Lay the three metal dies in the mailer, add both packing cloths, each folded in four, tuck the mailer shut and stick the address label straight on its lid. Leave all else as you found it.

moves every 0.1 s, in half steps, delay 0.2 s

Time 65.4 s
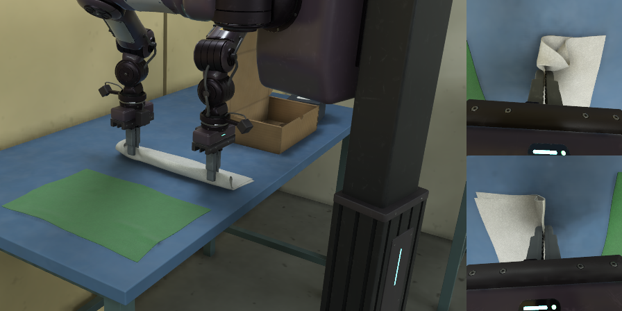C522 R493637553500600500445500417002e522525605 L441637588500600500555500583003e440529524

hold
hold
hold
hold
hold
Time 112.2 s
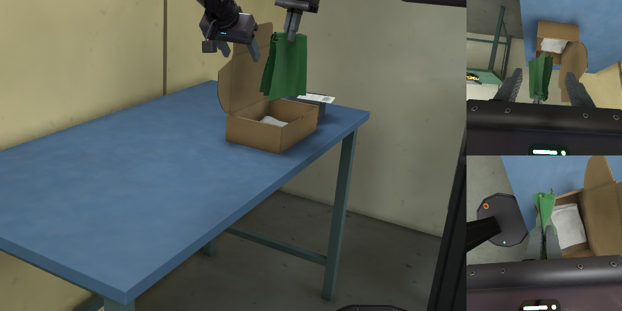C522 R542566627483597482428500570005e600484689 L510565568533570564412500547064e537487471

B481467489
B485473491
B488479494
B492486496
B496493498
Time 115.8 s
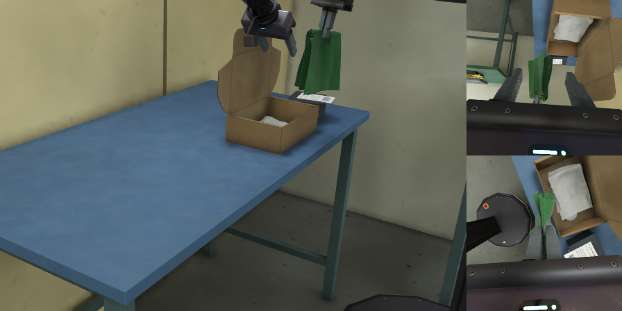C522 R566566644482597483432500573005e630484705 L531566587536570562414500551064e555487491

hold
R494510510499516503500 L486506512500500500470
R486522521499532503500 L467514524
R481528525499538503500 L461518529
R480528526500538504500 L459518530
R481528523500536504500 L462518526
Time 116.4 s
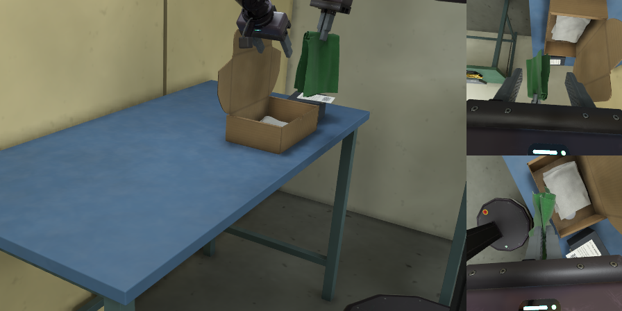C522 R564568646480597485441500580005e631486706 L527567589537569562414500551064e552488495

R484526522500536504500 L464518525
R484524522500538504500 L464516525
R484526522500538504500 L462516526
R483526524500538504500e489514492 L462518526
R483528524500536504500e490512494 L462518526
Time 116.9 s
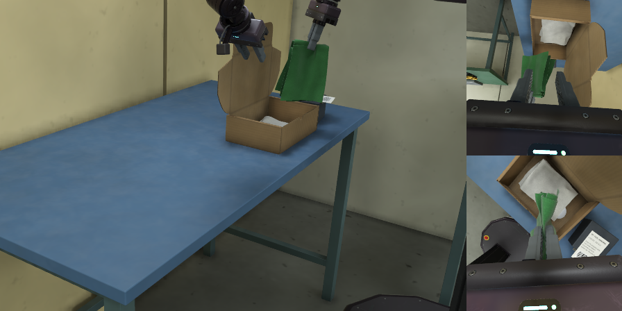C522 R558576652473596494472498596005e630491705 L515573596537569562414500551034e544490506

R483526524498536505500 L462518526
R483526524497538504500 L462518526
R485526523499538503500 L462516526
R485526523500536504500 L462516526
R484526522500536504500 L462518526
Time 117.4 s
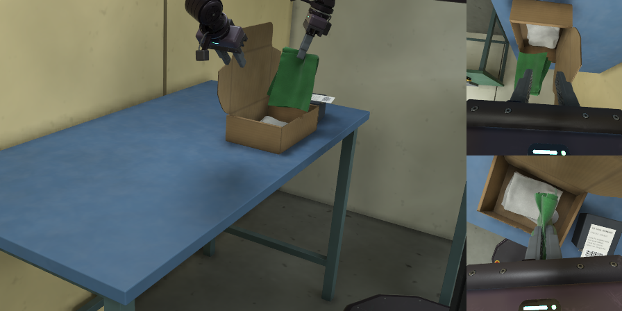C522 R552584659469595503508499600005e628496703 L504578603537569562414500551034e538493521

R485528523500536504500 L462518526
R490542521501526502500e486522485 L462518526
R497556511501516502500e485524483 L465516524
R489556488 L481508516
R482552464
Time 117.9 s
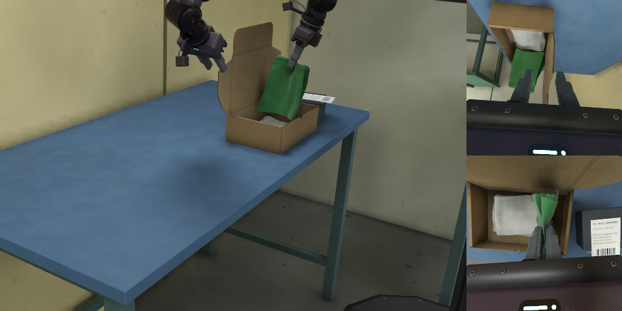C522 R548593665469594513539499592005e624502699 L492584611537569562414500551034e536498541

R475546452
R475546447
R474546450
R474548453
R475548455e466528439
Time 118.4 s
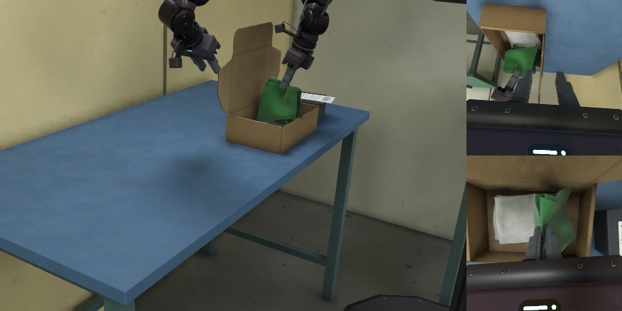C522 R542608656469594515541499591005e617511689 L489585613537569562414500551034e536500547

R477550455e469526435
R478552457e474530432
R478552457e478532426
R478552457
R479550459498500501525
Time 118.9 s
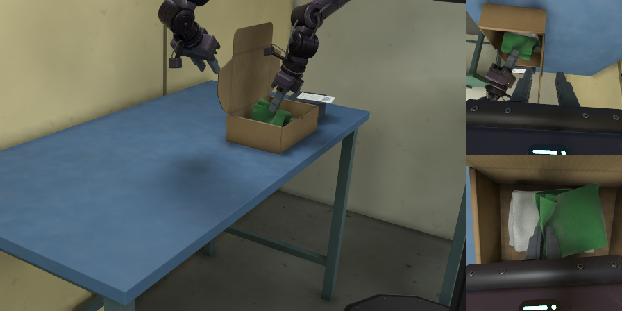C522 R534623643469594515541499591005e609519673 L489585613537570562414500551034e536500547

R490530476
hold
hold
hold
hold
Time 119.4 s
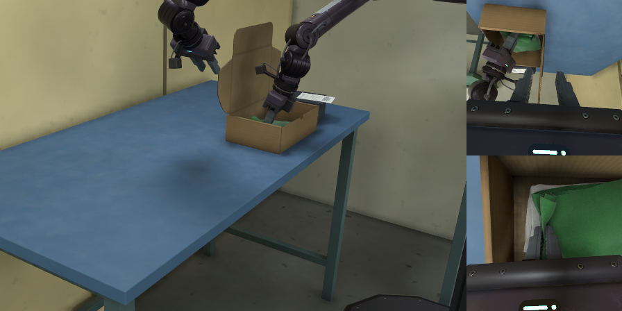C522 R529633635469594514541500591005e606525658 L488585612537569562414500551034e536500547

R504498498
hold
hold
hold
hold
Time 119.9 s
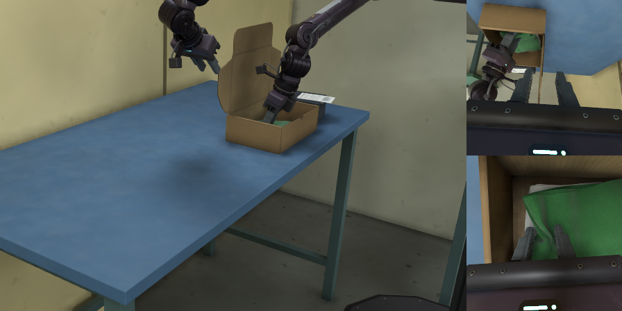C522 R529633635469594514541500591030e606525658 L488585613537569562414500551034e536500547

hold
L507496501
R505496502 L509494500
L509494500
L509496500
hold
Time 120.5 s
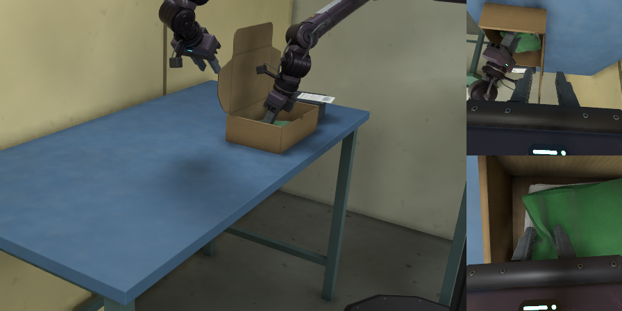C522 R530633635469594514541500591030e606525659 L489585613536570562414500551034e536500547

hold
R499460489501494502500
R498420479503484505500
R506406490502474508500e498448566
R521414510503468510504e508442581
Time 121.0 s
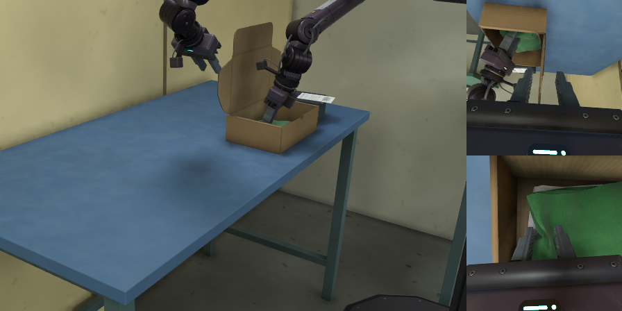C522 R529627634467594514538500592030e606524661 L489585613537569562414500551034e536500546

R528428533501464511500
R532442549498464510500
R536456567497464511500
R540470578497464511500e563454584
R539476586497464511500e570458574
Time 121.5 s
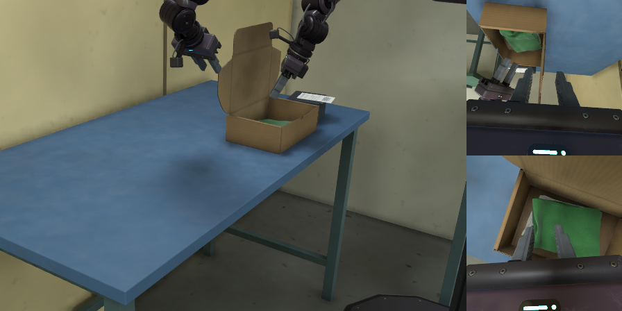C522 R534607640456590502508501600032e611509684 L489585613537569562414500551034e536500546

R537476586497462511500e574462566
R539478586495462512500e576468556
R539476586496464513500e573468546
R541476585497464513500
R539476586497464511500
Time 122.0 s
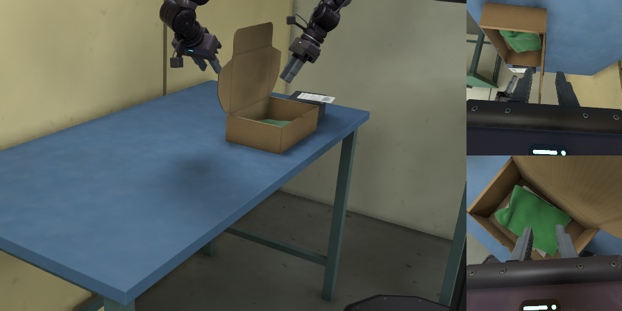C522 R545601664449584482473504596034e631498705 L489585613537570562414500551034e536500546

R539476586497464511500e557494520
R540478587497464511500
R538478584497464511500
R528474580497464511500e513500503
R506472573494464510500
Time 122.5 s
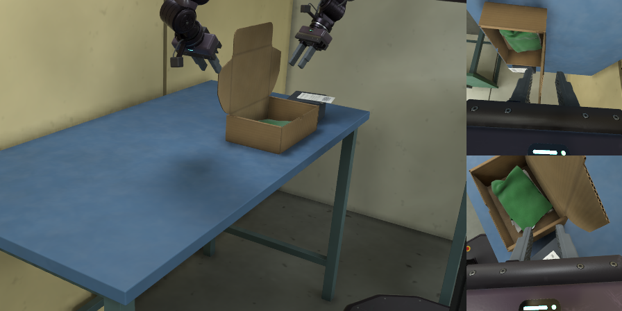C522 R555595688450578462441502581034e650492712 L489585613537570562414500551034e536500547

R482470565493464508500
R462468553492466506500
R452468542493470504500
R459474530495478503500
R481484512497488504500
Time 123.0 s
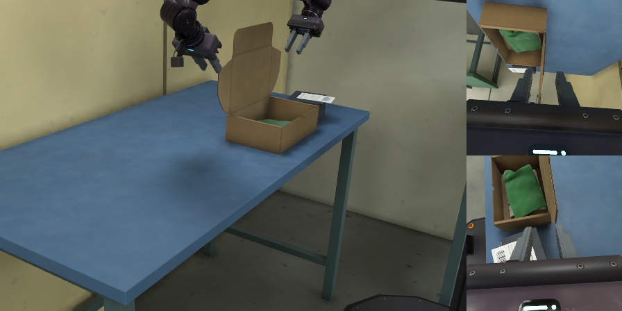C522 R552587707460571442418500557034e642493710 L489585613536570562414500551034e536500547

hold
R506496499
hold
hold
hold
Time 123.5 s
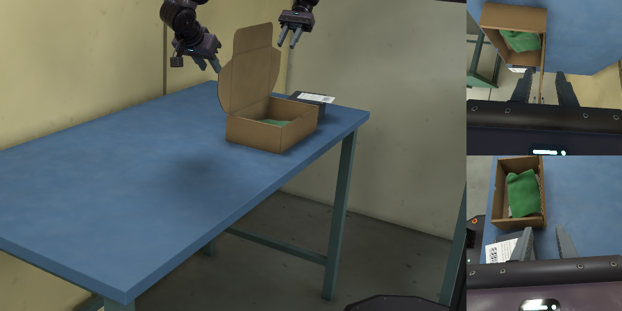C522 R547585710464569438414500550034e632495706 L489585613536570562414500551034e536500546

hold
R501498493
hold
R503498496
hold
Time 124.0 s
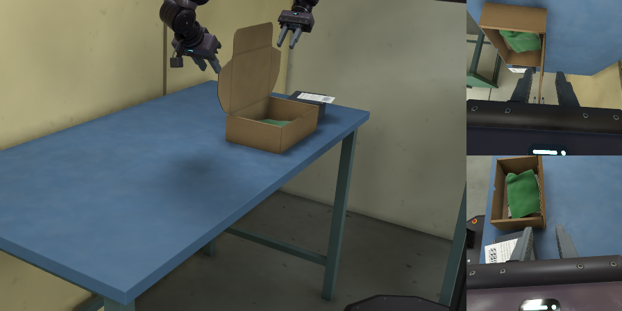C522 R547585709463569438414500551034e632495705 L489585613537570562414500551034e536500546

hold
R502502495 L507502501
R494520479500502500500 L517520516
R484538461 L530538532
R483544457 L533544537
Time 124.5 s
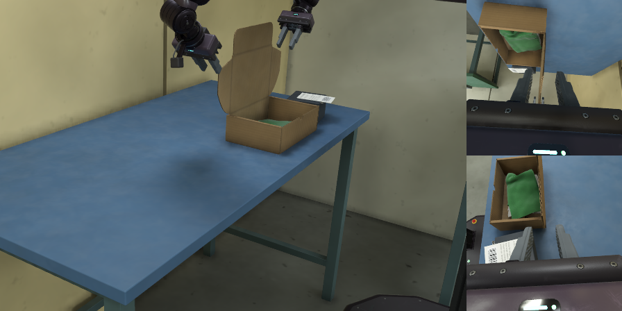C522 R546586709463569438414500551034e632496705 L490586614536570562414500551034e536500546

R482540460 L529542535
R484538463 L525538532500500500500
R484532465 L524532530
R494518479 L518518518
hold
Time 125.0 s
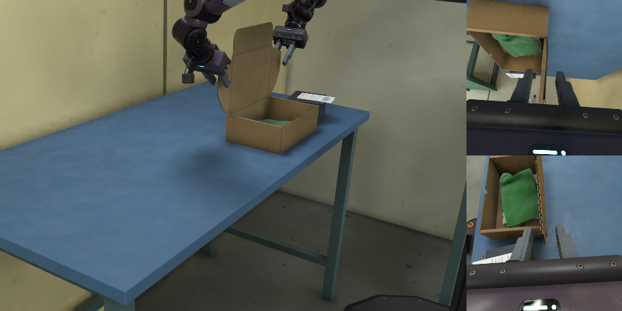C522 R541598698463569438414500551034e627504700 L496598624537569562414500551034e539508553

hold
R504496498502500499466 L504496495500500500466
hold
R501498497500500500500
hold
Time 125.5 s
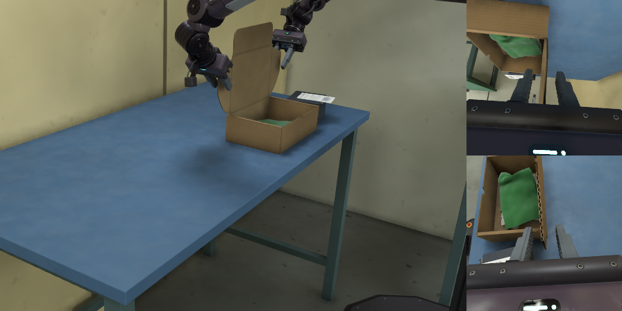C522 R540599697463570439414500551034e625506699 L497599625537569562414500551034e540510556

hold
R505496497
hold
hold
hold
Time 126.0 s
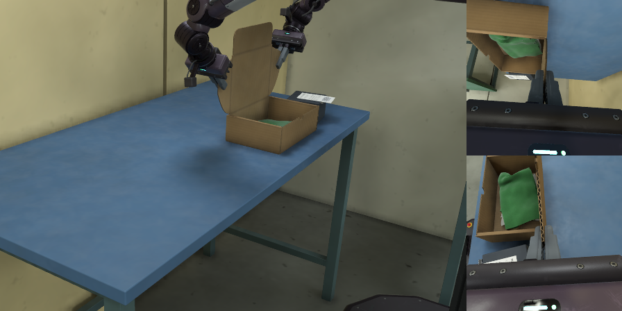C522 R540599697463570438414500551002e625506699 L497599625537569562414500551002e540510556

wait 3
R506494499 L506496495
R507494501
hold
hold
R510494497500518500500 L513498491500482500500e491498448
R514494493500534500500 L519498488500466500500e490502397
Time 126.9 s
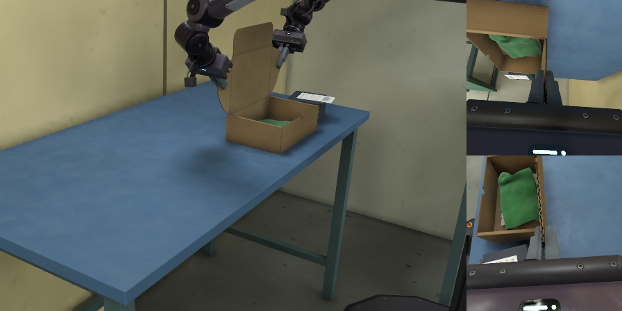C522 R540599696463570438414500551002e625506699 L497599626537569562414500551002e540510556

R517494489501538502500 L522498486502462499500e504516394
R517494489498538501500 L521498489502462499500
R512496489498540501500e553502520 L519496493502462499500
R511496490498540501500 L518498495502462499500
R512496487499538503500 L518498495504462498500
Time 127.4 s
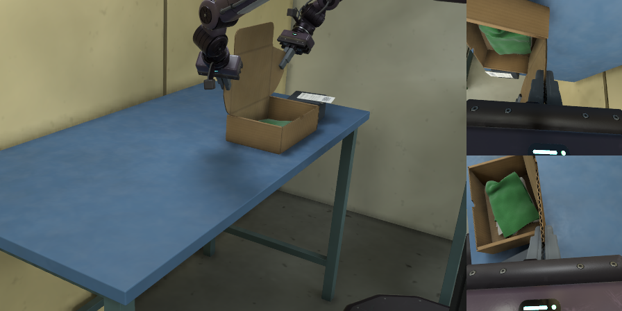C522 R543599695449570451430499572002e640504708 L500599624519570569404499527002e540511532

R512496487499538503500 L518498495504462500500
R512498485500538504500 L519500497505462502500
R512498485501538506500 L521500496506462504500
R511498483502538508500 L521500496507462505500
R510500484500538509500 L519500497507464505500
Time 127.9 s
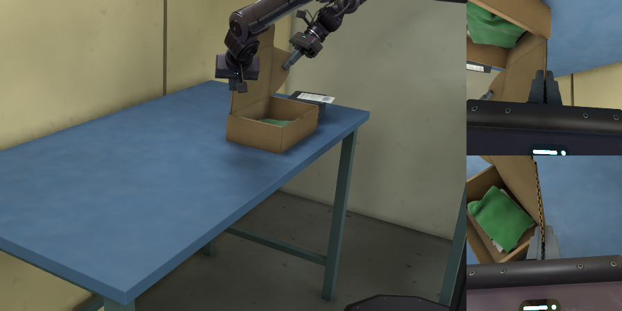C522 R545599692434569471457498590002e654505711 L504599623495569572400498494002e546515516

R510502484500538509500e506520495 L520502499507464505500
R507502483501536511500 L519502502509462504500
R507500483501536511500 L519502502509462504500e513524504
R507500483500536509500 L517502503509464504500
R506502481498536510500 L515502503509464504500
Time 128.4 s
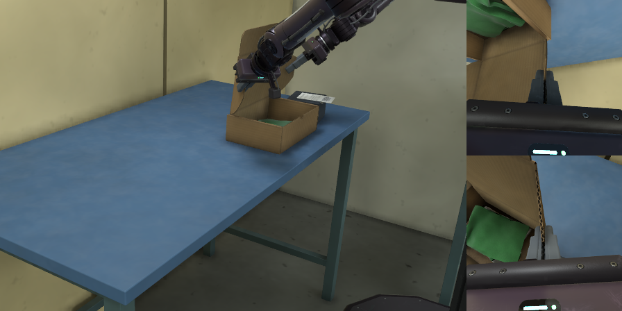C522 R547600687423564501496494600002e659511710 L510600623463564568410494456002e552521510

R504504482499538512500 L516504505511464503500
R503502483499538512500 L516502505512462505500
R503500483499536512500 L516502505511462503500
R503502483498536510500e462536470 L514502506511464503500
R501504484499534512500e454534467 L512504505511466503500
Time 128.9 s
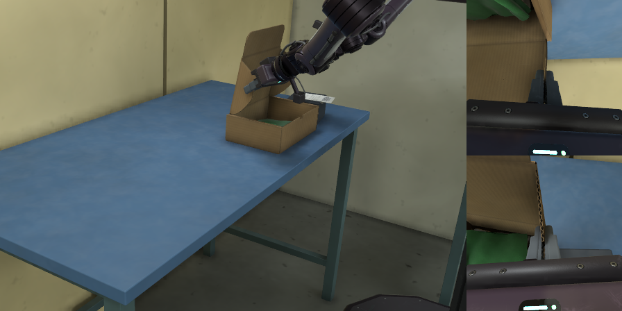C522 R548601682422556528532496595002e655521705 L514601625439557555431496427002e557530514

R503506485501530515500e451534462 L513506503514470506500
R508508485503524519500 L515510499515474512500
R515514486510514524500 L519514493517484520500e521532550
R520520487517506529500 L522520486519494528500e526530543
R523522488521500532500e484558429 L521522485519500533500
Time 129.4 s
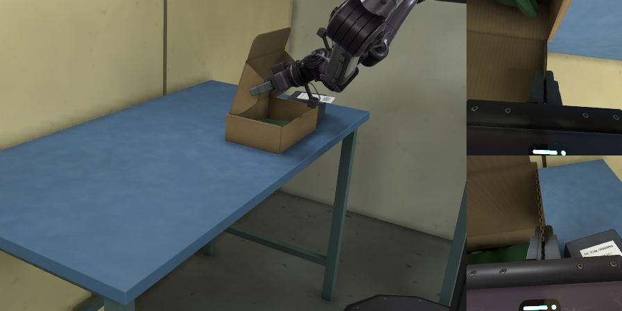C522 R549603678427546550558502582002e643530695 L518603627421547540456502410002e562542527

R522522491521498532500e513568424 L519524484517504534500
R524524494524494528500e529566425 L515524486515508533500
R521522496523490524500e530556431 L512522485511510530500e558534531
R515514499515494512500e519532454 L508514489506506520500e545524517
R509504500505500504500
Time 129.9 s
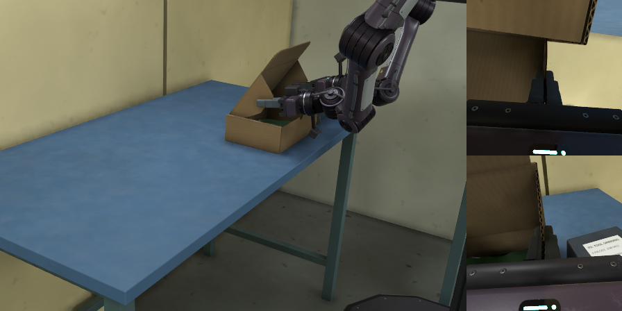C522 R553610675417514554555503583002e641546677 L523610624413514547453503412002e572550538

R503500501
hold
R503498501
L504496498503498501516
hold
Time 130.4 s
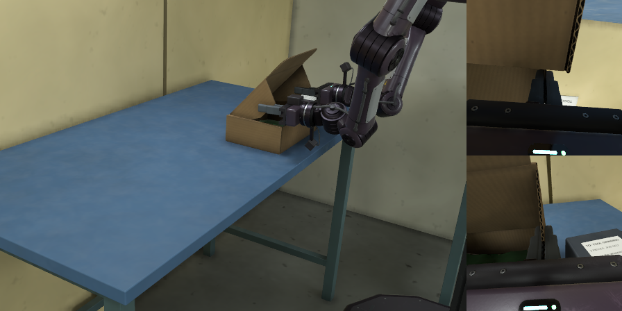C522 R555612675415506552552501585002e644549671 L523612623414506550449501414002e577553540

hold
L502498499500500500500
hold
L521498489e511506486
L554496470500500500540e532512461
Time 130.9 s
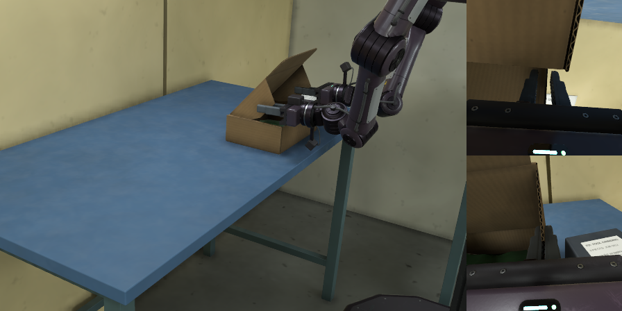C522 R555612675415506552552501585002e644549671 L524612622413505550450501413018e578553540

L557486462495504498540e522502437
L533470467484512499530e489480422
L508460476477518498500e460460417
L497456481473520496500
L494454483470522495500
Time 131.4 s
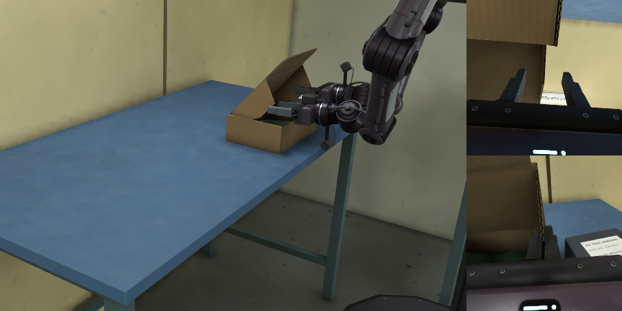C522 R555612675415506552553501585002e644549671 L533609616416509553447497415061e580552527

L494454480469522496500
L496454479469522496500
L494452480470522495500
L494454480470522495500
L494454480470522495500
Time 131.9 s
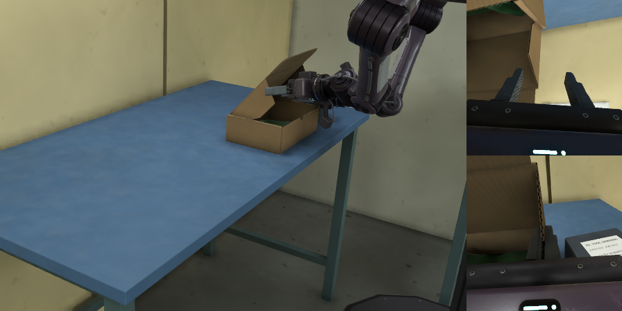C522 R555612675415506553553501585002e644549671 L531597610428530563431477432062e566535507

L498454483470522495500
L500454487469522496500
L504458491469522496500
L508462498470522495500
L513464504470522493500
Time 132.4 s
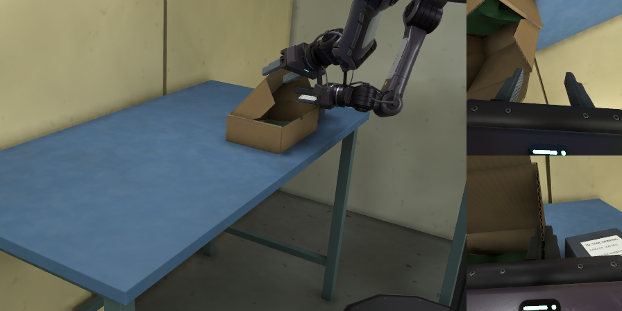C522 R555612675415506553553501585002e644550671 L530584605443552564418464456062e560512493

L517466511468522494500
L520466517468522494500
L523468519470522493500
L523468519470522493500e452502556
L523470522468522494500e443504577
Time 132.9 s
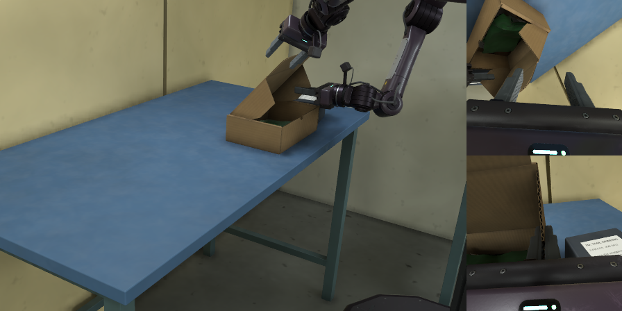C522 R555612675415506553553501585002e644550671 L533574607459572556410460485062e557503492

L520476535469522496500e440508603
L516484553469520496500e436506625
L509496574470520493500e441496649
L506506596470520493500e450476665
L505512606470520495500e467454672
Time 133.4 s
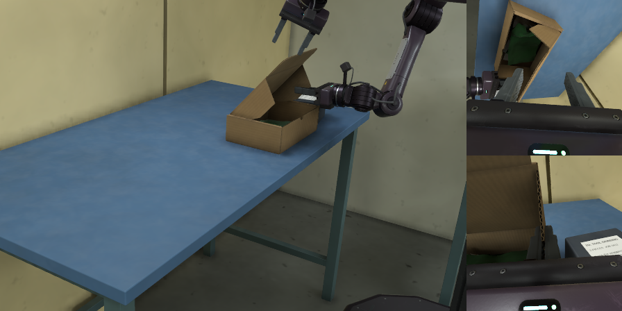C522 R555612675415506553553501585002e644550671 L538567615472587541408464515062e543503513

L504512604469520496500e486436671
L503510602470520495500e510430668
L503510597471520497500e534436662
L514520567479516498500e538462622
L534534523490508498500e524498560
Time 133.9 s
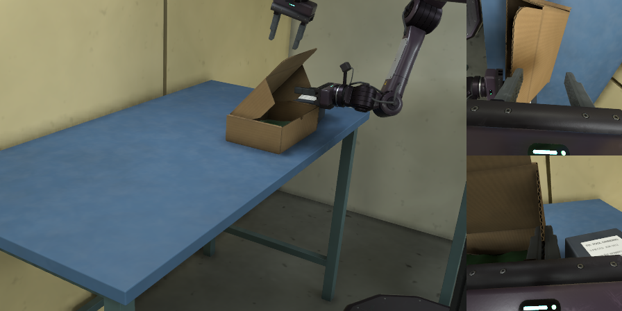C522 R555612675415506552553501585002e644550671 L538571642483597518412477542062e536490559

L541548488
L539554475
L531560477
L521570485
L506572495
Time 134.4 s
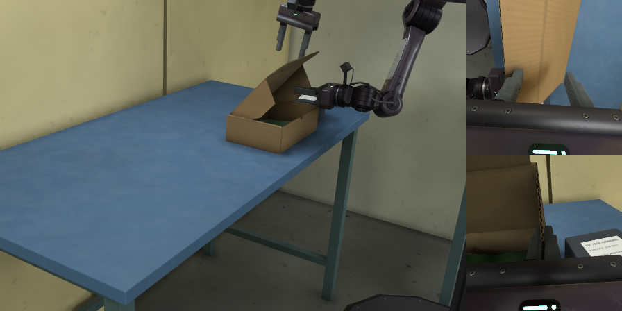C522 R555612675415505552552501585002e644550671 L544579649486599509415483550062e541489574

L491564505
L484554508
L482548509
L485534506501500502500
hold
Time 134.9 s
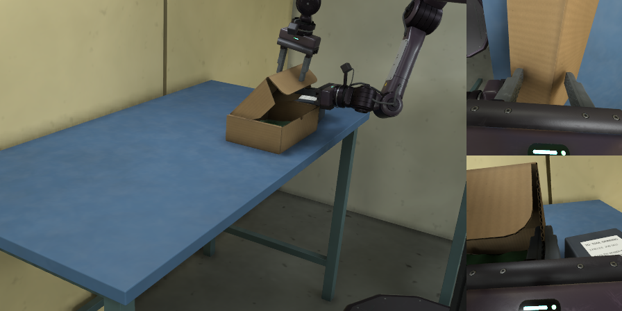C522 R555612675415505552553501585002e644550671 L545597649486599509415484550062e543498576

hold
L498506496500500500497
L499506498500500500509
hold
hold
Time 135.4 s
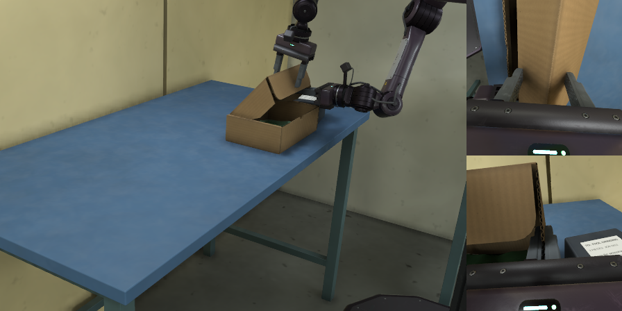C522 R555612675415505552553501585002e644550671 L543601650486599509415483550063e545500577

R502498499500500500516
L500502496500500500490
hold
hold
R501498497
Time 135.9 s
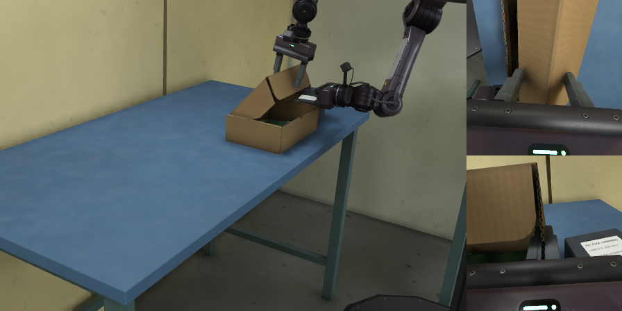C522 R555612675415506552552501585002e644550671 L543601650486599509415483551062e545500577

hold
R506498495500498500500 L503502496500500500508
R523500484497490495500
R540502473494484488500e538484548
R546500472493480486500e550482553
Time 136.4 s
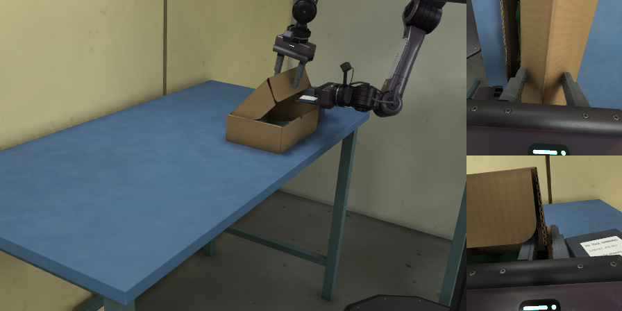C522 R555612675415506552552501585018e644550672 L543601650485598509416483551054e545500577

R545498475497478486512e549478551
R538498494507478483500e547472552
R528496515516476483500e549468551 L501504497502498504500
R522494525520474483500e543460552 L508516494509498513500
R523496524522474482500 L514528488515500526500
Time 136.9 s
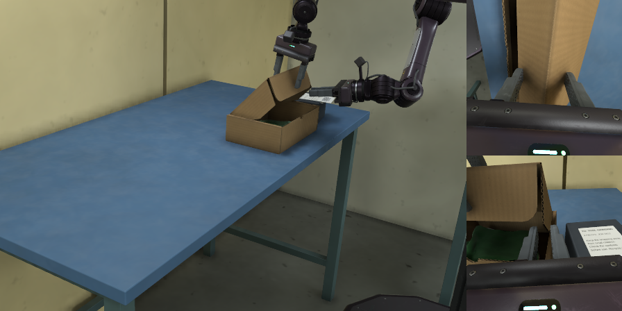C522 R566612670409519536536496593018e656544685 L544601650486599509416483551062e545500577

R525494523522476482500 L516536487517500529497
R525496523523476484500 L516536487516500528496
R524496521527476491500 L514538488515500521509
R526496520528476497500 L512536492508500512510
R528496519528478502500 L508528494497500495503
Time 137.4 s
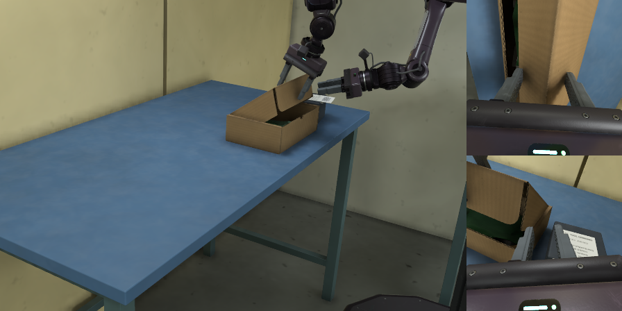C522 R573611677406529519511473596030e665532699 L547608648466592520421460547063e545505575

R529496521529478503500 L506518495489500479511
R530496519530478502500e518488509 L507512492484500472500
R530496519530478502500e523490506 L512510489483500471500
R529496517529476503500e527492504 L520520483481500467500
R530498519530476505500e522490504 L519528484482500469500
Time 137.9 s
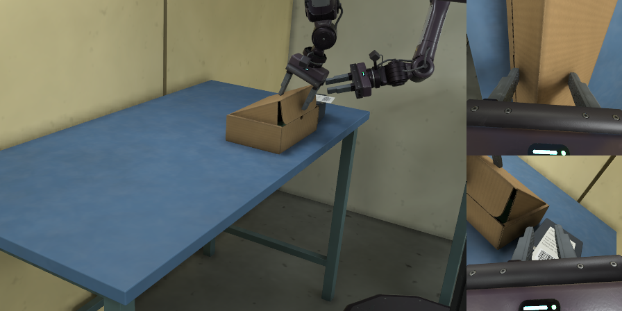C522 R581610683404526506491447585030e669526703 L549614647472594517419467548071e546508575

R531498518531478504500 L511524490487500480500
R531496516530478502500e516488505 L510530493495500489500
R531494516529478503500e520488503 L508530494496498493500
R528496515527480504500 L506524495497500495500
R518500509516488501500 L504514495
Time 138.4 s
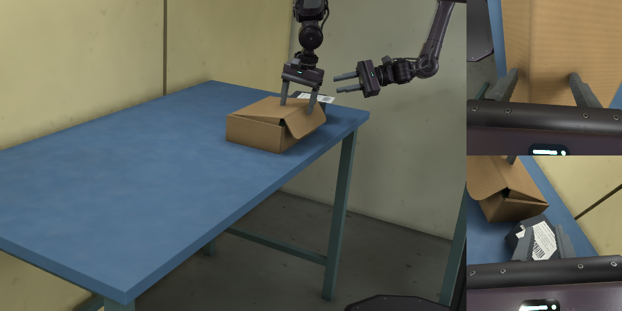C522 R589610689403523491477426563030e676523704 L552620645492600505415490551077e549511578

R505500502504496500500
L502512495498500496500
hold
hold
hold
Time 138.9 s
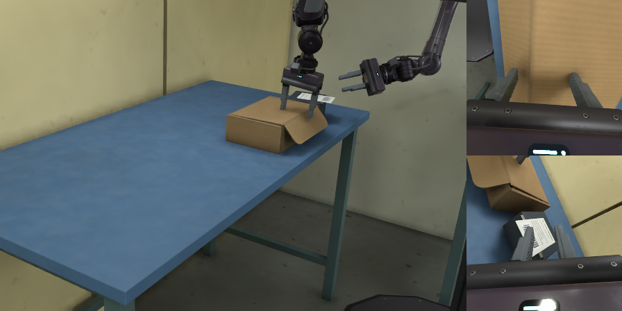C522 R593609691404523485473418550030e677521705 L552622645492600505414491551077e550513579

hold
R496500497
R494502496
hold
hold
hold
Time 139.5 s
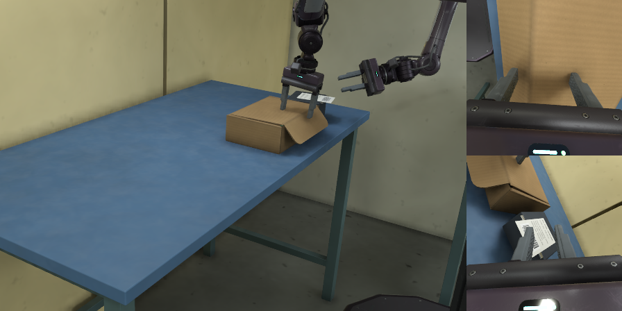C522 R592610691404523485473418551030e677522704 L552622645492600505414491551077e550513579

R513498507514490502500 L501480493
R526498516526480502500 L495448489497500495470
R532496519529478503500 L472434481
R533496517529478503500e513490504 L455442465498500496500
R533498517531478504500 L441450454
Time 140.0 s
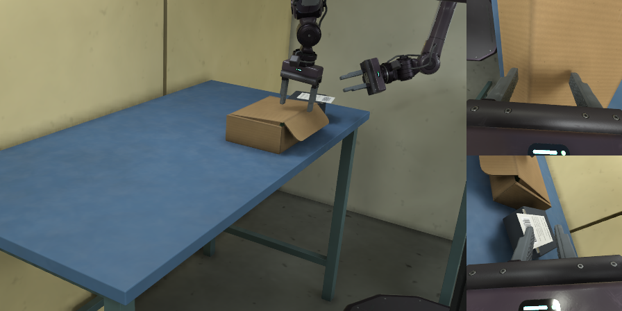C522 R595610694405524479470412537030e678521705 L551615644494600504414493551077e548510577

R530498514529478503500 L433454449499500498500
R518498509517486503500 L429456449498500496500e476460458
L428456451
L428456451499500498500
L435460452496500497500
